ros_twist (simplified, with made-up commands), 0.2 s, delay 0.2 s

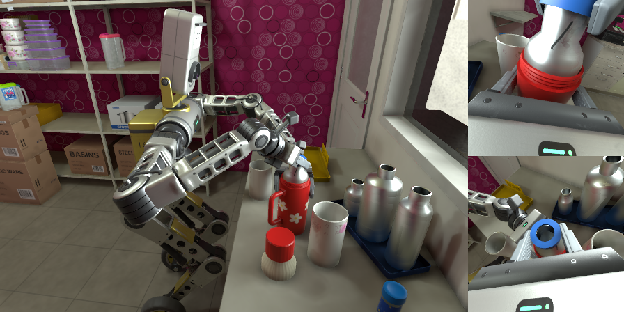R 441 -302 973, 60 52 -60, 66 -75 0, 51. L 439 -314 874, -11 -98 -16, -99 11 0, 88. Base. Camera 296 -1010 1340, -4 90 -44, 100 3 -2

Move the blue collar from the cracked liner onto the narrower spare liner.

right_twist: {linear: {x: -0.002, y: 0.001, z: 0.149}, angular: {x: 0.00, y: 0.00, z: 0.00}}
right_gripper: {position: 0.041}
left_twist: {linear: {x: 0.000, y: 0.000, z: 0.000}, angular: {x: 0.00, y: 0.00, z: 0.00}}
left_gripper: {position: 0.078}
cmd_vel: {linear: {x: 0.000, y: 0.000}, angular: {z: 0.00}}
